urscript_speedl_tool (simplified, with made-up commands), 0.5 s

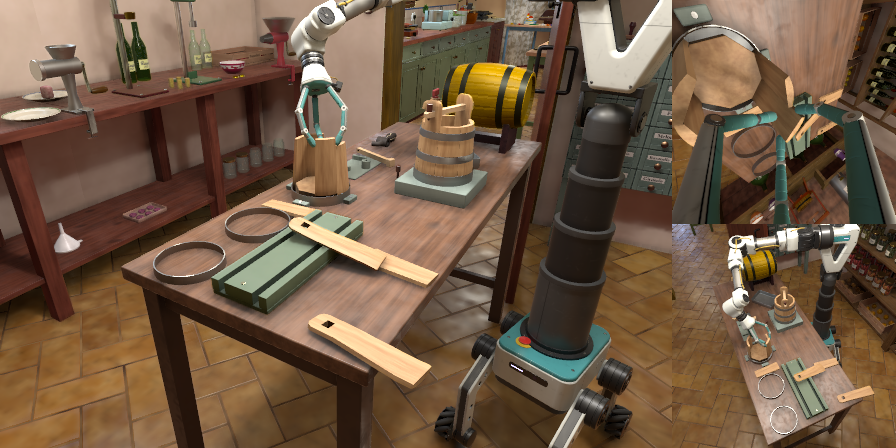R -30 354 1153, 14 80 -59, 18 -60 -78, 40, tips 0 -19 197, 29 9 199, -28 10 199. Base. Camera 517, 0 45 89, 100 0 0

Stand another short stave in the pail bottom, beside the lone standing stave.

speedl(in_tool([0.002, -0.022, 0.028, 0.00, 0.00, 0.00]), a=5)
rq_move(218)
set_thumb([0.000, 0.000, 0.000])
set_index([0.000, 0.000, 0.000])
set_middle([0.000, 0.000, 0.000])
set_base([0.000, 0.000, 0.000])
